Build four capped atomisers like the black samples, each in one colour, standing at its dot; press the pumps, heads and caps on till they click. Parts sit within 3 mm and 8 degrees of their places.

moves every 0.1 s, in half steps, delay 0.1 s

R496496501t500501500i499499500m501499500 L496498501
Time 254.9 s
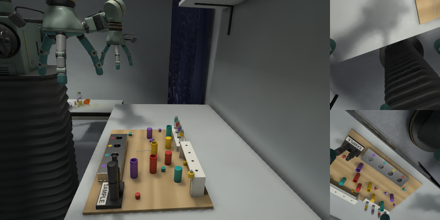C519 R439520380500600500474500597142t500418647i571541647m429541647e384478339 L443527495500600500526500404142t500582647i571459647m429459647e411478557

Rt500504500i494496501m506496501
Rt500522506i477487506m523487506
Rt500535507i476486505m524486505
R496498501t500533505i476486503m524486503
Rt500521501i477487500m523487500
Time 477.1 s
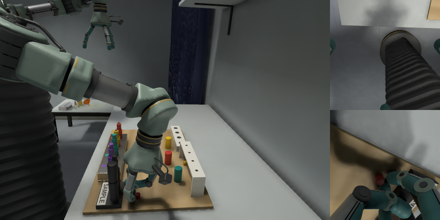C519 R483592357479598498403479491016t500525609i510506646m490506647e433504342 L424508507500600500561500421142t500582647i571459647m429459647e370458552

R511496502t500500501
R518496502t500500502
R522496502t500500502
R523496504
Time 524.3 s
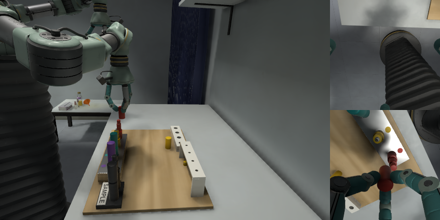C519 R461556424501600500445501584016t500484646i514508646m486508645e444508357 L424508507500600500561500421142t500582647i571459647m429459647e371458552

hold
hold
hold
hold
Rt500518490i477486485m522487486
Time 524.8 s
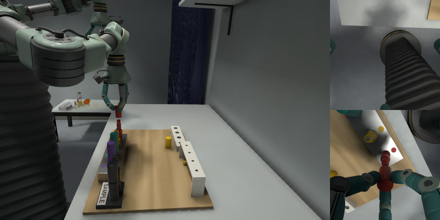C519 R459556426501600500445501584016t500484646i514508646m486508645e445509358 L424508507500600500561500421142t500582647i571459647m429459647e371458552

R496500500498500501500t500528481i466480471m533480472
R496504500t500532478i462478465m537478466
R496506500t500531478i462478464m537478465
R497508499498500501500
R498510501
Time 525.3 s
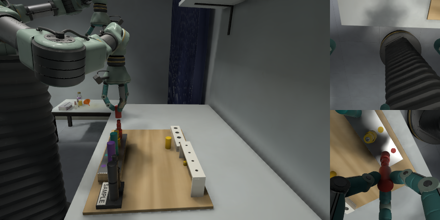C519 R459557426500600499445501584015t500485645i514508645m487508645e445509358 L424508507500600500561500421142t500582647i571459647m429459647e371458552

R496512501498500501500
R496512501
R496512500
R497512499
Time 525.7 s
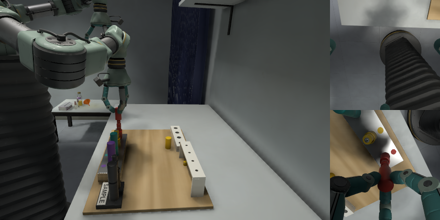C519 R459559426500600498445501584015t500485645i514508645m487508645e445510359 L424508507500600500561500421142t500582647i571459647m429459647e371458552

R497512499
R498512501
R496512501
R496514501
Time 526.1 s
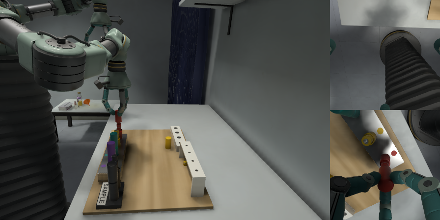C519 R459561425500600498445501584015t500485645i514508645m487508645e444512358 L424508507500600500561500421142t500582647i571459647m429459647e371458552

R496514500
R497512499
R497512499
R496512501
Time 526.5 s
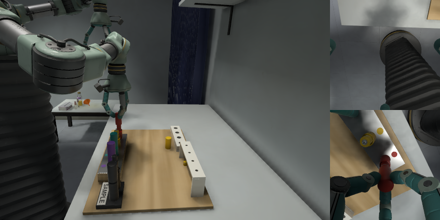C519 R459564425500600498445502584015t500485645i514508645m487508645e443513358 L424508507500600500561500421142t500582647i571459647m429459647e371458552

R496514501
R496514501
R497514499
R497512499
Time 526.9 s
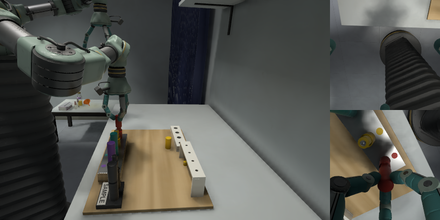C519 R459566426500600498445501584015t500485645i514508645m487508645e443515359 L424508507500600500561500421142t500582647i571459647m429459647e371458552

R497512499
R496512501
R496512501
R498512501
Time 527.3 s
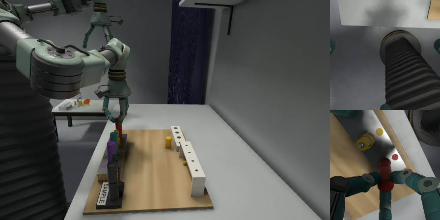C519 R459569425500600498445501584015t500485645i514508645m487508645e442516358 L424508507500600500561500421142t500582647i571459647m429459647e371458552

R497514499
R497518499
R496522500
R496524500
